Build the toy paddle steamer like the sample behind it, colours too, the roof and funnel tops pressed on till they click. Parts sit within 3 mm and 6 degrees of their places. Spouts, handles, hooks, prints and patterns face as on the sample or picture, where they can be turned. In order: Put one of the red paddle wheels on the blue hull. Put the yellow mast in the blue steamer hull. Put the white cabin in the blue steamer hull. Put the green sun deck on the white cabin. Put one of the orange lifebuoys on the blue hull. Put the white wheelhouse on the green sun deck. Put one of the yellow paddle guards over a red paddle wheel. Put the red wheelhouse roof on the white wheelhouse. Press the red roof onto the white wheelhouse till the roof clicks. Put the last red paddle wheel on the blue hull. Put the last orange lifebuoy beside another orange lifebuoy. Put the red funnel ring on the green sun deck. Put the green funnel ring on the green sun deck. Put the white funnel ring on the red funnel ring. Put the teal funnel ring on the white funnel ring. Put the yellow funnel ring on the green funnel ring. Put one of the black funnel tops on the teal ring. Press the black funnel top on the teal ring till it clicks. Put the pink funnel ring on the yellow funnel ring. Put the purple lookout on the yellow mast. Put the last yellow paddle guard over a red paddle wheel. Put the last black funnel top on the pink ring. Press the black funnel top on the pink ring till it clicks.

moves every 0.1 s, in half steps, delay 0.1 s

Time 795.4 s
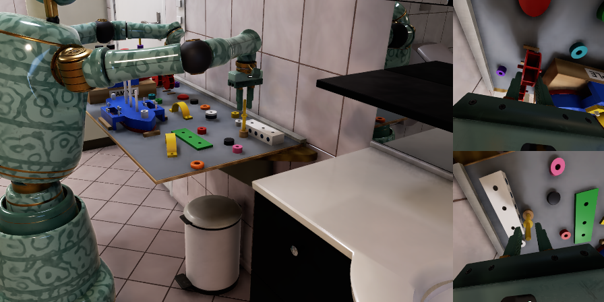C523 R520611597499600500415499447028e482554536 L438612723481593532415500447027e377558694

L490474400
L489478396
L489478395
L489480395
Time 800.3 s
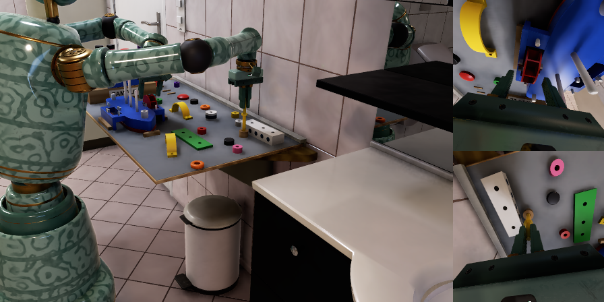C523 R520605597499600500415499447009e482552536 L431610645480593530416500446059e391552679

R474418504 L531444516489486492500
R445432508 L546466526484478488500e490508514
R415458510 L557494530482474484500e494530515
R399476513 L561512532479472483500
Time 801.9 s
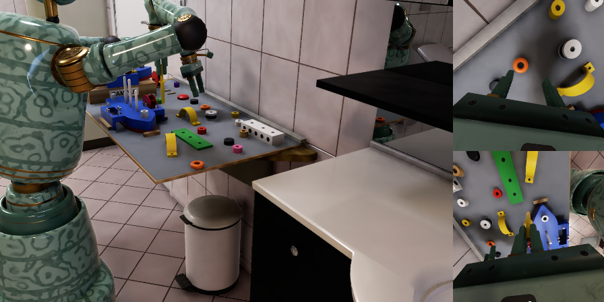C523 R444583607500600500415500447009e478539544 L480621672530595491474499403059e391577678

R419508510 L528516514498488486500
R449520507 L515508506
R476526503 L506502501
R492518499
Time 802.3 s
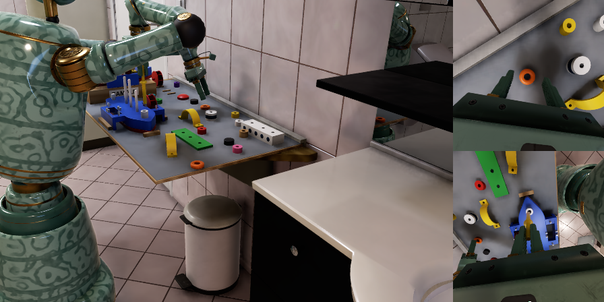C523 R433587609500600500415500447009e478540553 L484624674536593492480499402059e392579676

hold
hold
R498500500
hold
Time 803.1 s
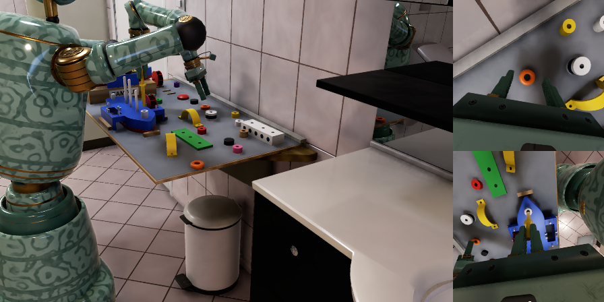C523 R433588609500600500415499447009e478541553 L484624674536593492479499402059e392579676

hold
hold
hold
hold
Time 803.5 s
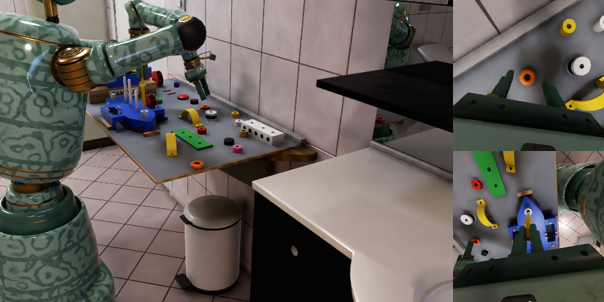C523 R433588609500600500415499447009e478541553 L484624674536593492479499402059e392579676

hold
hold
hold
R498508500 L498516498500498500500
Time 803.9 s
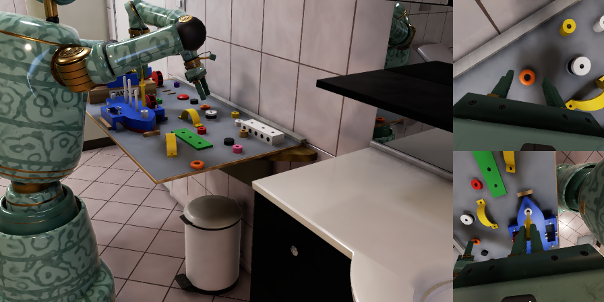C523 R433588609500600500415499447009e478541553 L484624674536593492479499402059e392579676

R498516502 L498534498
R500520502 L498542498
R500516500 L498536498
R500514498 L498528498
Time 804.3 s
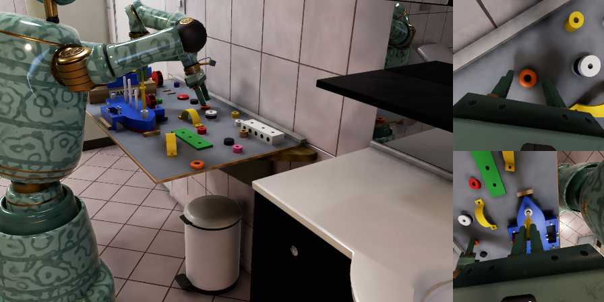C523 R433591609500600500415499447009e478543553 L484631673536593492480499402059e392583676

R498514498 L498522500
R498518500 L500512500
R498520500
R500520498
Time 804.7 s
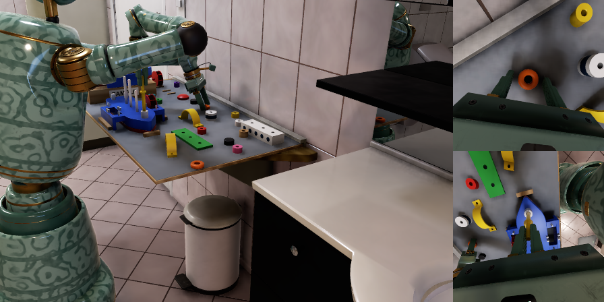C523 R433595609500600500415499447009e479546554 L484635673536593492480499402059e392584675

R500518498
hold
R498502500
R498500500
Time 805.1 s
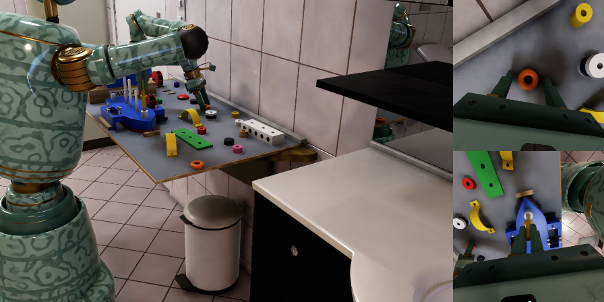C523 R433598609500600500415499447009e479547554 L484635673536593492480499402059e391584675

hold
hold
hold
hold
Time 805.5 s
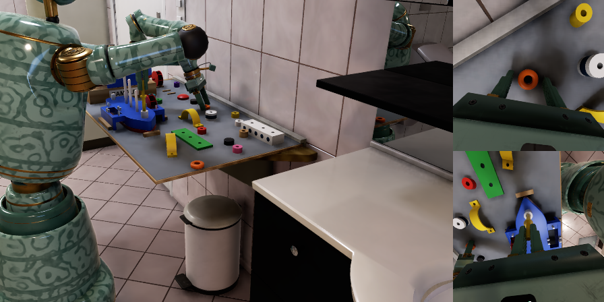C523 R433598609500600500415499447009e479547554 L484634673536593492480499402059e391584675

hold
hold
hold
hold
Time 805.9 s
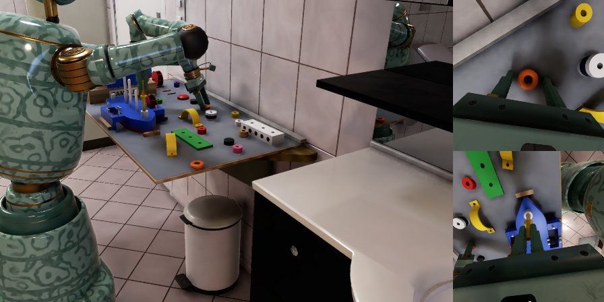C523 R433598609500600500415499447009e479547554 L484634673536593492480499402059e391584675

hold
hold
hold
hold
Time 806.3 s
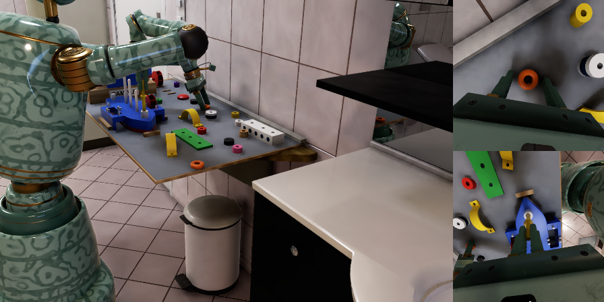C523 R433598609500600500415499447009e479547554 L484634673536593492480499402059e391584675

hold
hold
hold
R500498498500500500540
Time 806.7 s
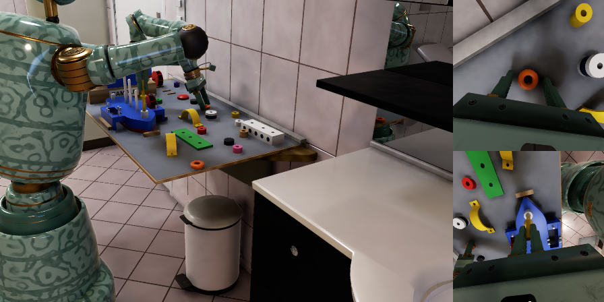C523 R433598609500600500415499447009e479547554 L484634673536593492480499402059e391584675

R500498498500500500540
R498498500500500500540
R498500500500500500524
hold
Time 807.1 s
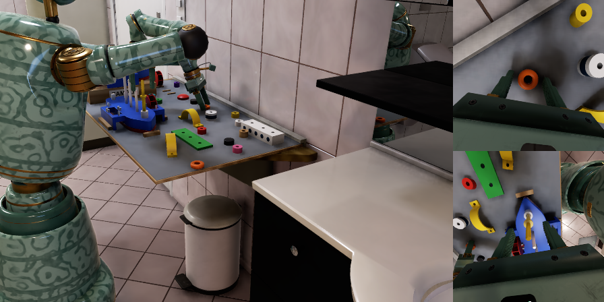C523 R433598609499600500415499447072e479547554 L484634673536593492480499402059e391584675

hold
R500492498
R498472498
R500448500
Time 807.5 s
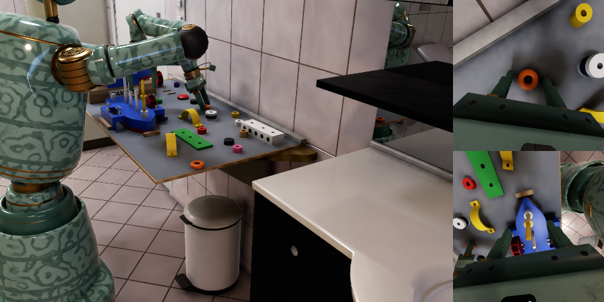C523 R433596609499600500415499447072e479546554 L484635673536593492480499402059e391584675

R506422497
R523420491498500498500
R560462479493498495500
R591508471491498493500
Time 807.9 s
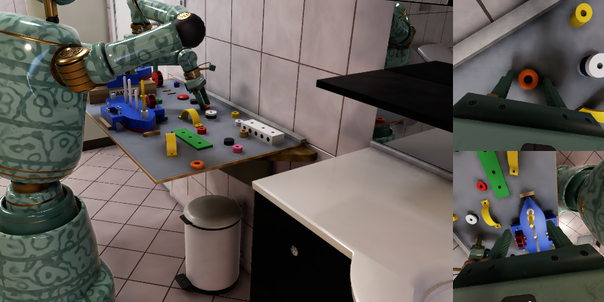C523 R438583607501600498415500447072e477538548 L484634673536593492480499402059e391584675

R605532469491498493500
R605538471491498493500
R605538473491498493500
R608538476489498492500
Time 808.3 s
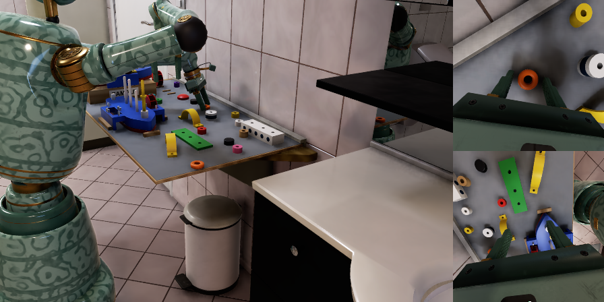C523 R460590601504600492416499446072e479540537 L484634673536593492480499402059e391584675

R608538478489500492500
R607540483491500491500
R607540485491498491500
R609540486491496491500
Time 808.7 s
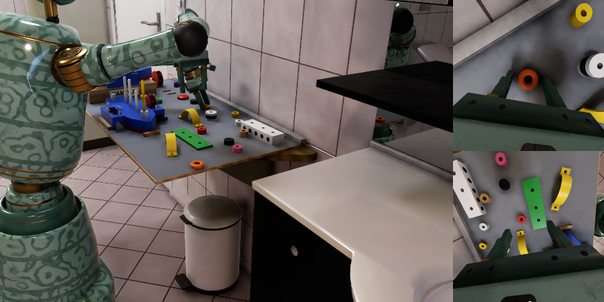C523 R483598597509598484416499445072e480542534 L484634673536593492480499402059e391584675

R610538490491498491500
R608538495491498491500
R609540499489498492500
R607540501491498491500
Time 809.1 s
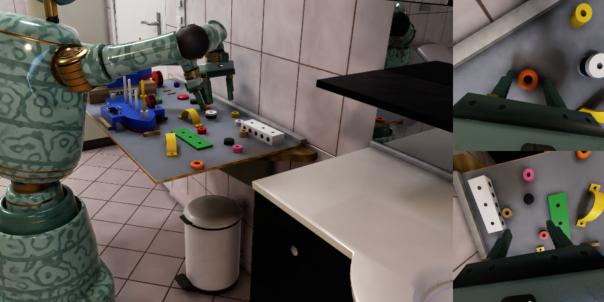C523 R506606596513597478417499444072e481545538 L484634673536593492480499402059e391584675

R607540503491498491500
R606538505491496491500
R600536508491496491500
R584534508493498491500
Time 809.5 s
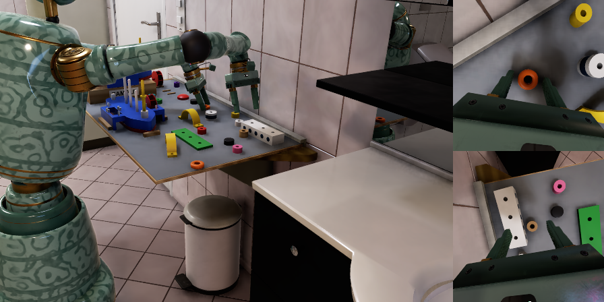C523 R530615597519594471418498443072e481551551 L484635673536593492480499402059e391584675

R559530506
R533524503497498496500
R514514502
hold
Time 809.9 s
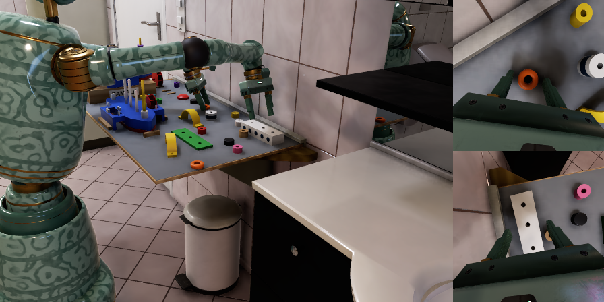C523 R536619597520593469418499442072e479557559 L484634673536593492480499402059e391584675

hold
hold
hold
R500514500
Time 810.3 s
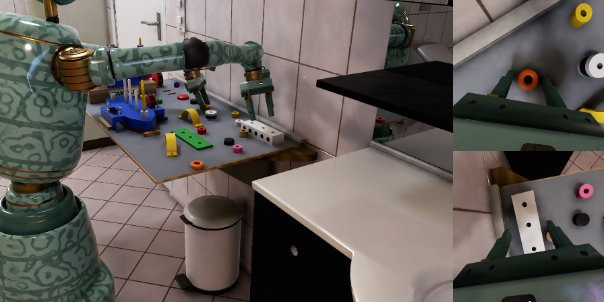C523 R537619597521593469419499442072e479557559 L484634673536593492480499402059e391584675

R500530500500500498500
R500538500
R498536500
R498530500
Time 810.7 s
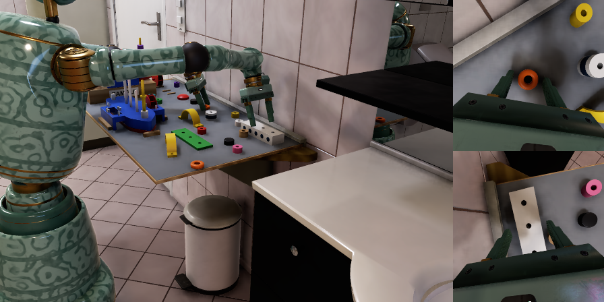C523 R537626598522593469419500442072e479561560 L484635673536593492480499402059e391584675

R498522498
R500510498
hold
R498498500
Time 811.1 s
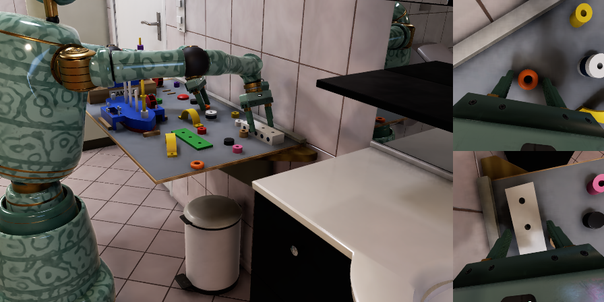C523 R537629597522593469419500442072e479563560 L484634673536593492480499402059e391584675

hold
hold
hold
R500498498500500500476
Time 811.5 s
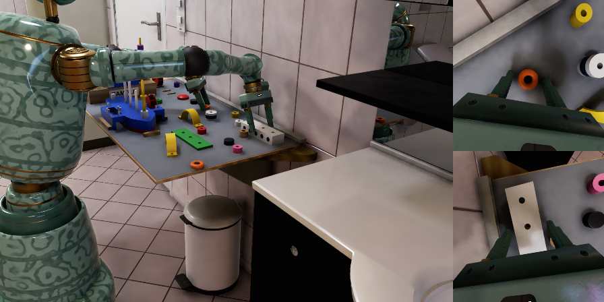C523 R537629598522593469419500442072e479563560 L484634673536593492480499402059e391584675

hold
hold
hold
R498496500500500500494
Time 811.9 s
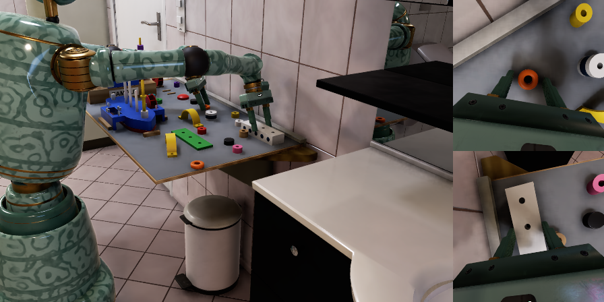C523 R537629597522593469419500442053e479563560 L484634673536593492480499402059e391584675

R498478500
R494456503500498500500
R481444507500486500500
R463442511500472500500
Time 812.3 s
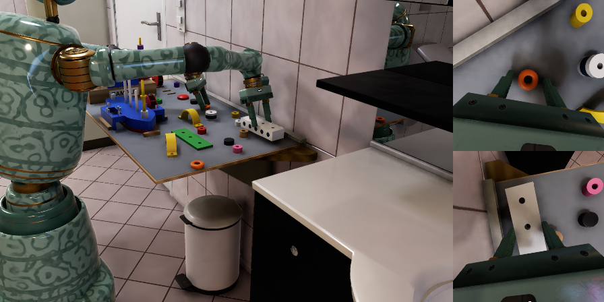C523 R535622598523593470421500439053e480558558 L484635674536593492480499402059e391584675

R452452515500464500500
R450464517500462500500
R448472518500460500500
R448474518500460500500
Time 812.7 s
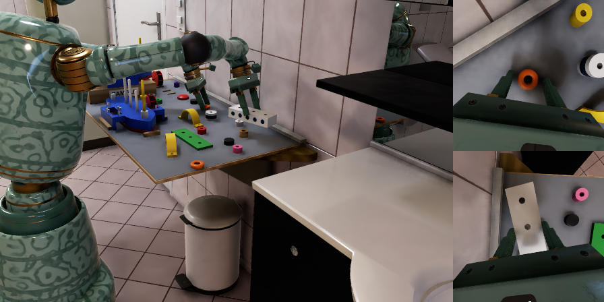C523 R525614602531592477441500420053e481550549 L484635673536593492480499402059e391584675

R448472518500460500500
R448472520500460500500
R446474520500460502500e495472479
R446474518500462502500
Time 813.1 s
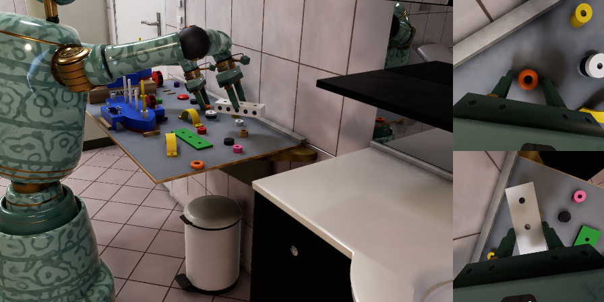C523 R514609606536593487467500406053e480545543 L484635674536593492480499402059e391584675

R448472518500462500500
R448474518500460500500
R446474518500460500500
R446472518500462500500
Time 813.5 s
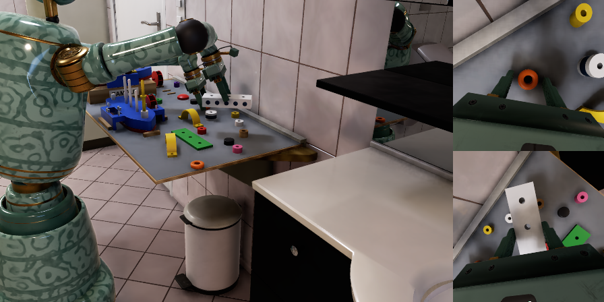C523 R503604610538593498495500400053e479541540 L484635673536593492480499402059e392584675

R446472518500462500500
R446474520500460500500
R446474518500460500500
R444474518500460502500
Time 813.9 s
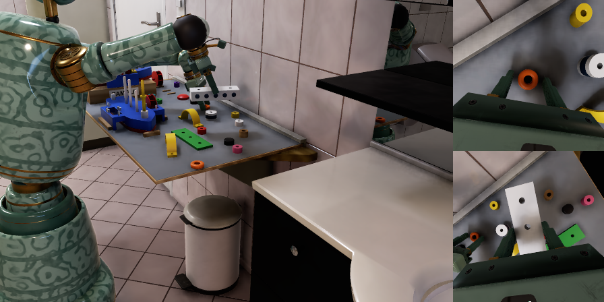C523 R492598614537592509524500403053e478538538 L484635673536593492480499402059e391584675

R444472518500462502500
R446474518500462500500
R444474518500460500500
R444474518500460500500
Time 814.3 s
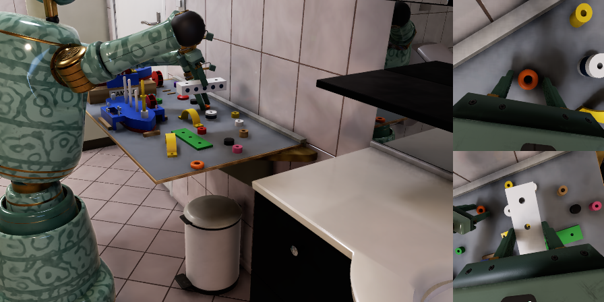C523 R481593618533593519550500414053e477535537 L484635673536593492480499402059e391584675

R444472516500460500500
R444474516500460500500
R444474518500462500500
R444474518500462500500
